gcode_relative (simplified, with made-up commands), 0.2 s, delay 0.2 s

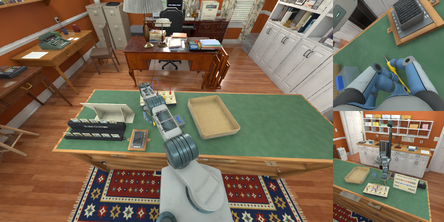R 500 277 36, -65 -25 -72, 67 25 -70, 0, tips 0 20 131, 18 0 158, 0 -19 96, -18 0 157. Base. Head 1 51. Camera 16 165 752, 63 2 -77, 2 -100 0

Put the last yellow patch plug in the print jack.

G91 G1 X-0.2 Y-0.1 Z-7.3
